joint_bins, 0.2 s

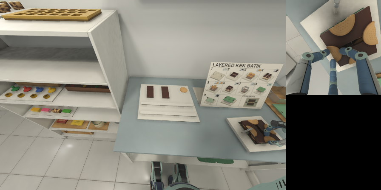R joints 60 24 97 12 54 -16, 247 -434 881, 1 0 -100, 63 -78 0, 30, tips 0 -19 147, 24 14 147, -20 10 147. Torso joints 154. Base. Camera 59 216 1400, 64 5 -76, 8 -100 0

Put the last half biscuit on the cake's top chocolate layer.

128 128 128 128 128 128 22 128 130 127 123 125 126 131 126 127 128 128 128 128
